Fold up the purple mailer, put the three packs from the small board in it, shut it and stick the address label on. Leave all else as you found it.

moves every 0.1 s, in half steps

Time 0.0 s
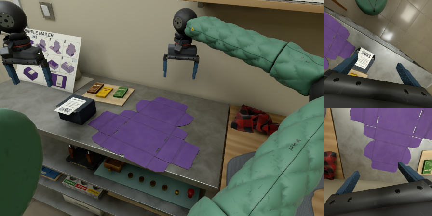C535 R523588438500600500400500506110e604550343 L389585406500600500400500506110e279551349

R500498498 L500498498
R500494498 L500494498
R500484498e494490510 L500484498e506490508
R500470496e494476510 L500472498e506476508
R500458496e494466510 L500458496e506464508
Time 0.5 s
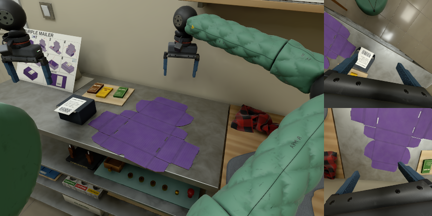C535 R523585438500600500400500506110e604547343 L389582406500600500400500506110e279548348

R500450496e494464512 L500450496e506462510
R500448498e492460512 L500448498e506458510
R500430502e492450510 L500448500e506454510
R498498498500500500500 L496498496
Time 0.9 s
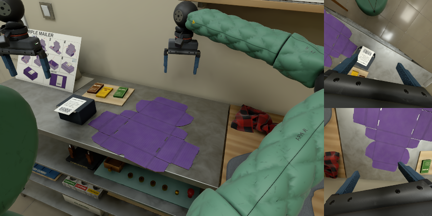C535 R523582437501600499400501506110e604544342 L390577407500600500400500506110e279544348

hold
hold
R498498500
hold
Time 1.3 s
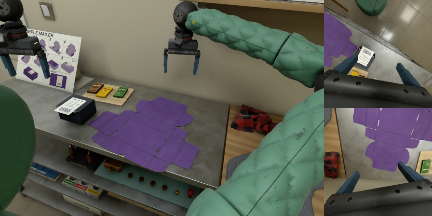C535 R523582437500600498400501506110e604544343 L389577406500600500400500506110e279544348

B497499497
B487497488
B474493475
B461489462
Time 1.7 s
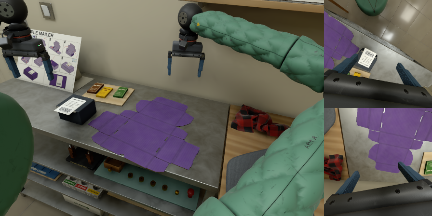C535 R529583430501600498400501509110e609544332 L395578404500600499400500509110e283544349

B450487452
B442486445
B440485444
B443485446
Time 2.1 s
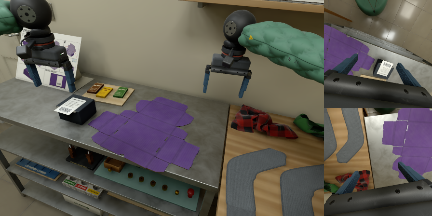C535 R559582390500600499403500524110e622544283 L422576384500600500403500524110e303544348

B449486450
B460489461
B472492473
B487496487
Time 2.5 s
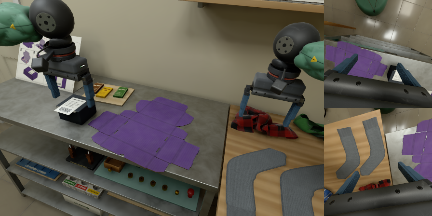C535 R577582359500600499406500535110e627544246 L440577368500600500406500535110e318544346

hold
hold
hold
hold
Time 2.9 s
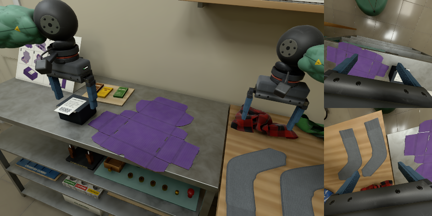C535 R578583358500600498406501535110e627544243 L441578369500600499407500536110e319544346

hold
hold
hold
hold
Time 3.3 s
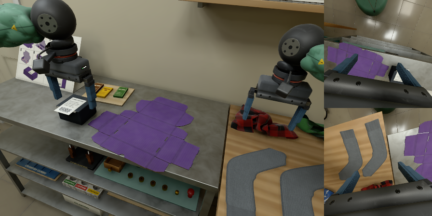C535 R578582357500600498406501535110e628544243 L441577368500600500407500536110e319544346

hold
hold
hold
L502498496500500498500
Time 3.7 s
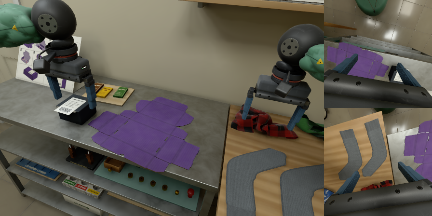C535 R578582358500600498406501535110e627544243 L441577368500600500407500535110e319544346

L508500494496498496500
L512504492494496494500
L518504490492496490500
L524504486490494488500e508504508
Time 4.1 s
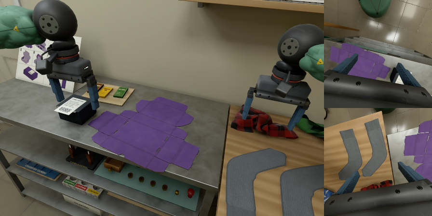C535 R578582358500600498406501535110e627544243 L444578367504600496406505533110e319545347

L530504483486492484500e510504508
L534504481484490482500e508506508
L540504479482488480500e510512512
L546502479478484478500e510512512
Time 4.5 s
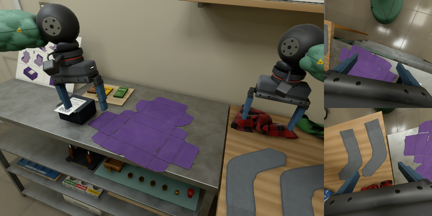C535 R578582358500600498406501535110e627544243 L451579363517598486405520525110e319546347

L550498477474482476500e508514512
L554494477473480473500e508518514
L558488477469476471500e508518514
L562482479465474469500e508516512
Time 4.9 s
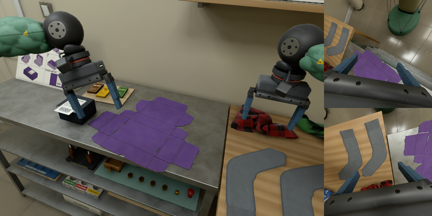C535 R578582358500600498406501535110e627544243 L462579359537588471409540506110e320548349

L562478485463470469500e508518512
L564472491459468469500e508520514
L566466497455464471500e508522516
L564460507451462471500e510522516
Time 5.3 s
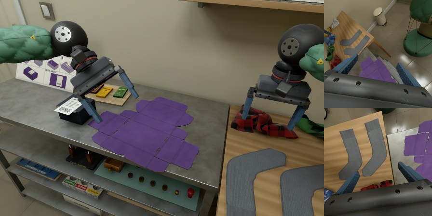C535 R578582358500600498406501535110e627544243 L476574357561568460421554472110e320551350

L564456517447458471500e508524514
L559454531445456471500e508526514
L555454545441454473500e508528516
L549454561436450475500e508528516
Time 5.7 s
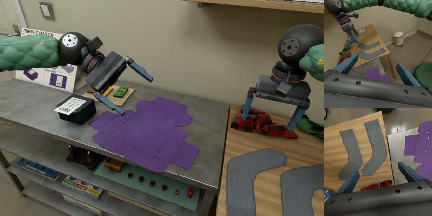C535 R578582358500600498406501535110e627544243 L488565363584538461446547430110e321555352

L543458575432448475500e510528516
L534464585432448477500e510528516
L532464591432448477500e514526518
L530466591432450479500e522526522
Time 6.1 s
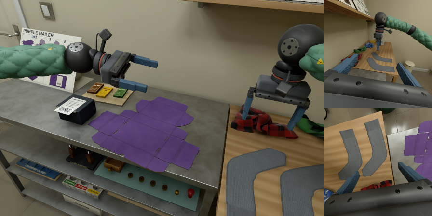C535 R578582358500600498406501535110e628544243 L497558380598509483482511402110e321559354

L532468589430450479500e528520525
L530474589430452481500
L524484584432452483500
L518498582430452487500
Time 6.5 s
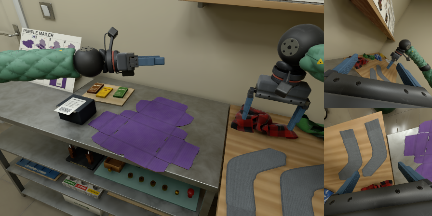C535 R578582358500600498406501535110e628544243 L503553399599496516514463408110e326561358

L515510576432454489500e541516529
L509514568434454491500e543522531
L505528558436456495500e543518529
L503534546438456497500e545510527
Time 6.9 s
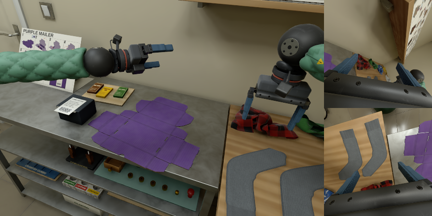C535 R578582358500600498406501535110e627544243 L505557413589506546535425443110e333563362

L499542534440458501500e547512527
L496550522442460503500e546510525
L492554512444462507500e544508523
L488560500446464509500e546510523
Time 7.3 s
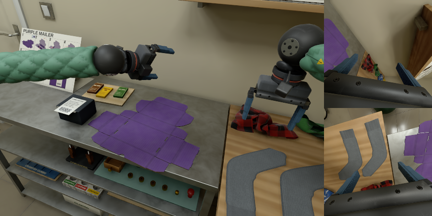C535 R578582358500600498406501535110e627544243 L505568419573531561546412490110e341564366

L480562494446464513500e542512521
L468564493448464517500e536506517
L454564499452466521500e530504513
L440560505452468523500
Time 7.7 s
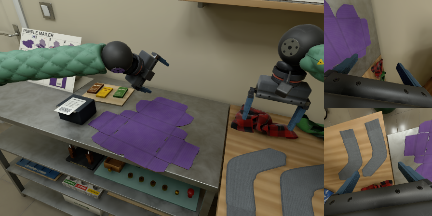C535 R578582358500600498406500535110e627544243 L499582419552561560552422534110e346565369

L428556509454470525500
L426546507458474525500
L428540501458478525500
L432532495460480523500e510492502
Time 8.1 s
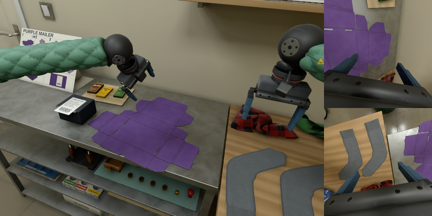C535 R578582358500600498406501535110e627544243 L485592420528585544554448566110e347564369

L436524491462484521500e506490500
L440514487466486519500e506490500
L446510485468488517500
L454506483472490513500
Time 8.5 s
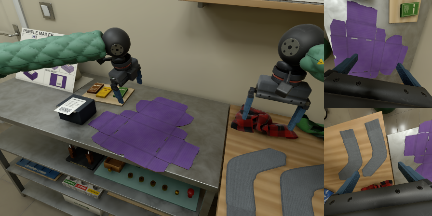C535 R578582358500600498406501535110e628544243 L473597418512597523552474581110e346561368

L462502483476492512500
L464498483478494512500e510494502
L470496485480496510500
L476494486484496508500
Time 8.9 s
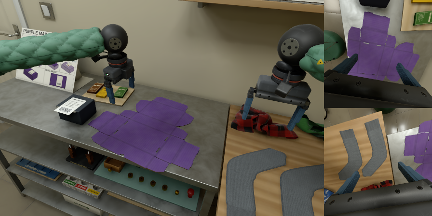C535 R578582358500600498406501535110e628544243 L465597415504600507550492587110e346560367

L482496490488498506500
L486496492492498504500
L490496494494498504500
hold
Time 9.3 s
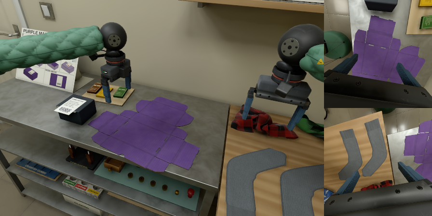C535 R578582358500600498406501535110e628544243 L462597413500600500548500588110e346560367

hold
hold
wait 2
L498496496
L498494496
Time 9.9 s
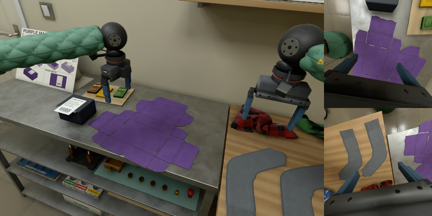C535 R578582358500600498406501535110e628544243 L462597413500600500548500588110e346560367

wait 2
L498498498
hold
R496498498
R492498500500500502500
R484500502502502506500
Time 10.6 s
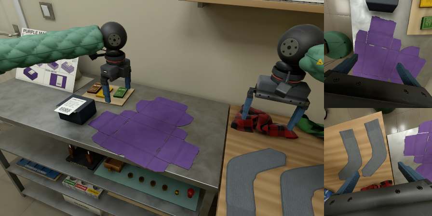C535 R577582358499600498406500535110e627544243 L462597413500600500548500588110e346560367

R474500505504502510500e496504516
R464502505504504514500e494502520
R452500509504504518500e496506520
R444500511504506522500e496508522
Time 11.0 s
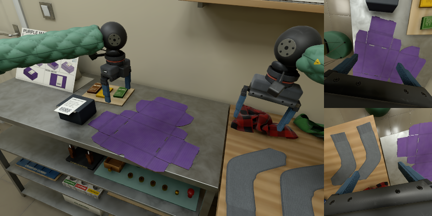C535 R570583360490599501408490537110e627544244 L462597413500600500548500588110e346560367

R434500513503508526500e494506524
R424498513505510530500e494508524
R416492512503512534500e496510524
R408486514503514538500e495512526
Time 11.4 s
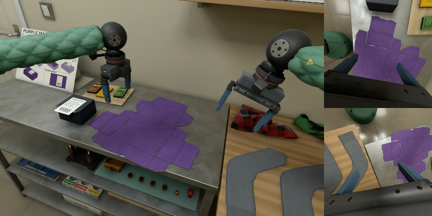C535 R556583363470595505415471543110e627545246 L462597413500600500548500588110e346560367

R402480516501516542500e493510528
R396474516499520546500e493512528
R396466518495522550500e493514530
R392458518493524554500e493516530
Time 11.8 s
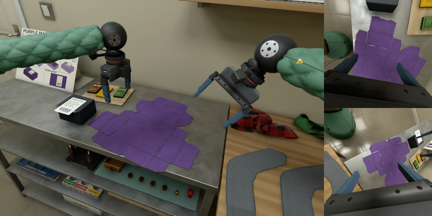C535 R535579367443582510434448554110e626546250 L462597413500600500548500588110e346560367

R394452520489528556500e493518532
R398444520485530558500e493518532
R406436524481532560500e493518532
R413432528475536562500e493520532
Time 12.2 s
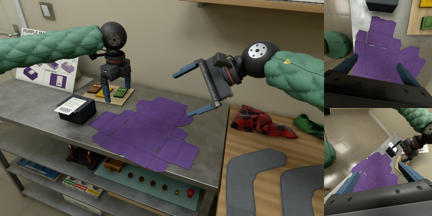C535 R514568372419555518471435570110e625547254 L462597413500600500548500588110e346560367

R423430535469538563500e493522534
R435430539465538565500e493524534
R447434545459540565500e491526536
R459442551455542565500e491526536
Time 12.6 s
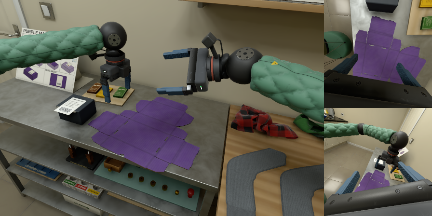C535 R500555380408522533520454586110e623549259 L462597413500600500548500588110e346560367

R473450555451542563500e491526536
R487464558445542563500e491528536
R497480560441542561500e491530536
R509492560441544557500e491526532
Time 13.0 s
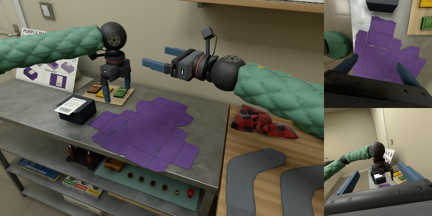C535 R497548393417500556556506583110e622552264 L462597413500600500548500588110e346560367

R523498556445546551500e492516526
R535504553445548547500e494512520
R545506545447548543500e494506516
R549518535447546537500e494504514
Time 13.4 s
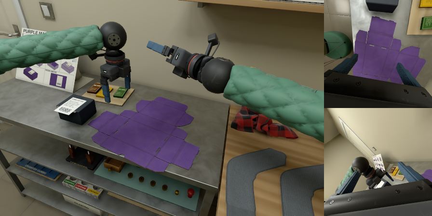C535 R503549404440502580568554550110e621553266 L462597413500600500548500588110e346560367

R552526525447546533500e492496512
R554538517445548533500e490494514
R556548511443548533500e488494516
R556558507441548533500e488498520
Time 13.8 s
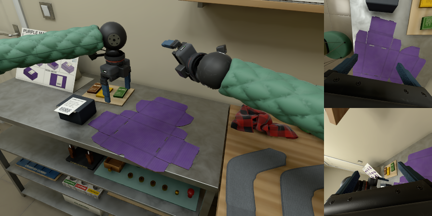C535 R514557409465524591560580502110e620552267 L462597413500600500548500588110e346560367

R560566503439550537500
R556570497439552537500
R552570487441552533500
R542566475443548529500e485506528
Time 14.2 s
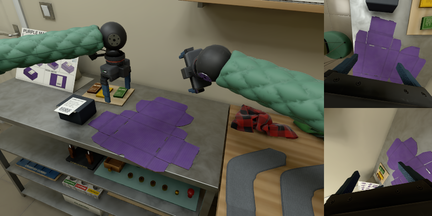C535 R526572409487556582528582449110e617550270 L462597413500600500548500588110e346560367

R535560465445546527500e487512528
R529554457448544523500e485510528
R523544450450540519500e486508526
R517536446452538515500
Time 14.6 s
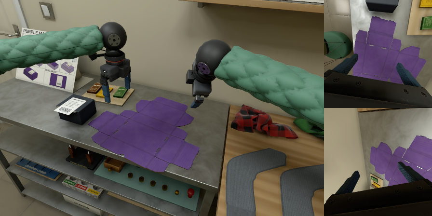C535 R532584401497581558494558419110e616551273 L462597413500600500548500588110e346560367

R511530446456534513500
R509524444458532511500
R507516446462528509500e488510524
R505510450464524505500e488512524
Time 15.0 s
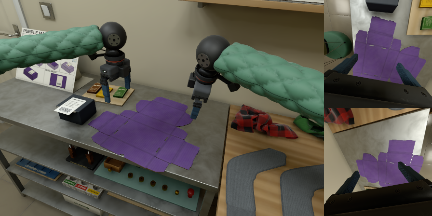C535 R534590390500595532470531410110e614551275 L462597413500600500548500588110e346560367

R505506454466520505500e488512524
R503502458472518503500e490508520
R501500462476514502500e490506518
R501498466478512502500e490508518
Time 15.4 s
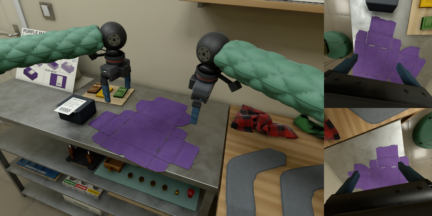C535 R535591381500599511457510410110e613551277 L462597413500600500548500588110e346560367

R501498474482510502500e490508518
R500496480488508500500e492508516
R502496484492504500500
R502496488494502500500
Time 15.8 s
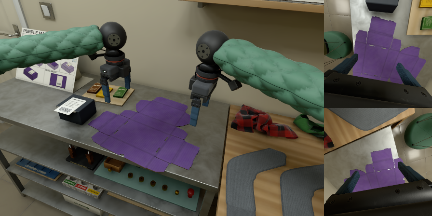C535 R535591377500600501452501412110e612551278 L462597413500600500548500588110e346560367

hold
hold
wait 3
R502496496
R502494494
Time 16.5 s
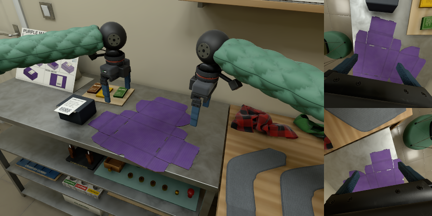C535 R535591377500600500452500412110e612551278 L462597413500600500548500588110e346560367

hold
hold
hold
R488506498502500500497 L504498498498500496500
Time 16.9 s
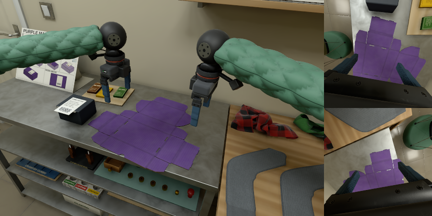C535 R535591377500600500452500412110e612551278 L462597413500600500548500588110e346560367

R472514497502500500494 L506502498496500492496
R448526497 L510506500494500490500
R430536497502500498497 L516510502494500488494
R414546496e463512551 L522516504494500488500
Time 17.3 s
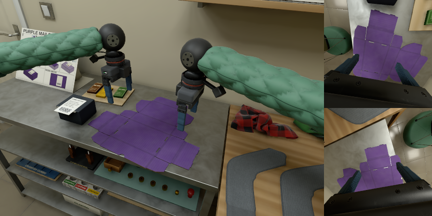C535 R523598376501600501452502412101e609553283 L465599414508600496548500588104e345563368

R410550496e459512553 L526520505494500488497
R410554496502500500500e457518557 L536528505492500486500e522526514
R412558496e457524557 L548540507490500482500
R416560496502500500500e457526555 L560556509488500478500
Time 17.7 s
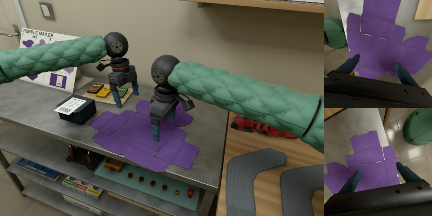C535 R504610376502600502452502412101e601554293 L473606416519598489548500588101e347568370

R420566496504500500500e455532555 L566572511489500474500
R432570497e463536547 L558582509489500474500
R448570495502500500500e467536541 L542582507488500478500
R470554495 L526564503492500484500
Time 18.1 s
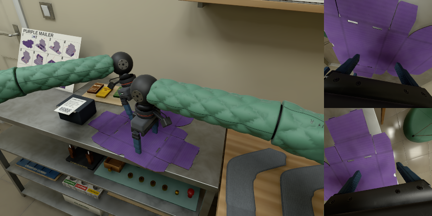C535 R491625376502600503452504412101e594559302 L483624418534592481548501588101e351580373

R486540496 L514544498496500490500
R498518496 L504518498498500494500
R500502496
L500496498
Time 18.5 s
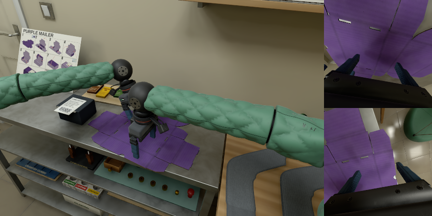C535 R490629376502600504452504413101e593561303 L484628418537590479549500587101e350585373

R500498498
hold
hold
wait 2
L502496496
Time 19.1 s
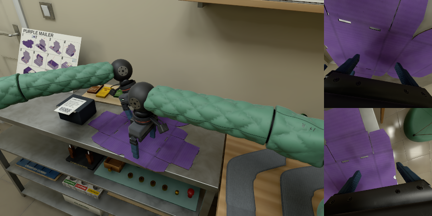C535 R490629376502600504452504412101e593562303 L484628418537590479549500587101e350585373

L504496496
hold
hold
hold
L500512498
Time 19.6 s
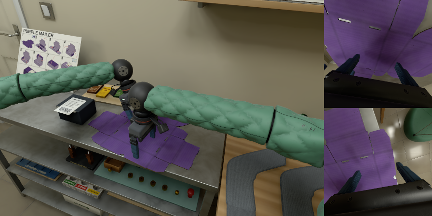C535 R490629376502600504452504412101e593562303 L485628418537590479549500587101e350585373

L500526498
L502536498502500502500
L502532498e512514504
L502524496
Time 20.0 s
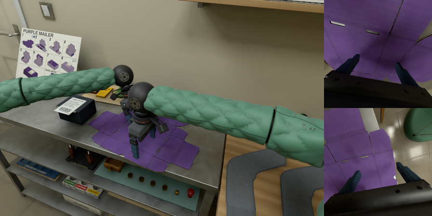C535 R490629376502600504452504412101e593562303 L485635418537591480549500587101e351588374

L500514498
L500510498
L500508498
L500508498
